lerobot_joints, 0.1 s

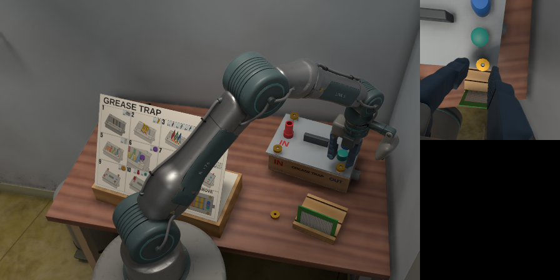R joints 73 40 85 0 54 156, 217 -596 176, 1 0 -100, -76 -65 0, 38. Torso joints 248. Base. Camera -573 -78 1197, 69 -10 -72, -20 -98 -6
{"j1.pos": 72.8, "j2.pos": 39.8, "j3.pos": 85.4, "j4.pos": 0.4, "j5.pos": 54.3, "j6.pos": 156.4, "grip.pos": 43, "t1.pos": 248.5, "forward.pos": 0.0, "left.pos": 0.0, "turn_left.pos": 0.0}

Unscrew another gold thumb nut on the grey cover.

{"j1.pos": 72.8, "j2.pos": 40.1, "j3.pos": 85.2, "j4.pos": 0.4, "j5.pos": 54.3, "j6.pos": 159.9, "grip.pos": 43, "t1.pos": 248.5, "forward.pos": 0.0, "left.pos": 0.0, "turn_left.pos": 0.0}
